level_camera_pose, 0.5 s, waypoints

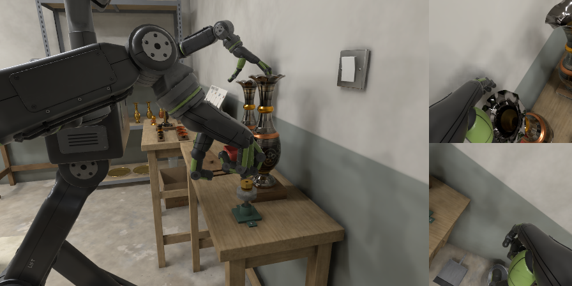R 16 189 397, 0 100 0, 100 0 7, 26, tips 17 18 106, 16 76 108, 6 44 74, -10 40 66, -21 39 59. L 135 85 1058, 0 100 0, -97 0 23, 96, tips 13 31 111, 21 -122 114, 4 -122 115, -12 -123 111, -28 -118 92. Base. Camera 429, -1 30 96, 100 2 0
R504547349500600500600500507026t500500500i500500500m500500500r500500500l500500500 L534521515500600500403500523096t500500500i500500500m500500500r500500500l500500500 B500500500

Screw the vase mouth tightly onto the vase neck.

Rm500500499 L523508512499600500402500518096t502498502l500498499
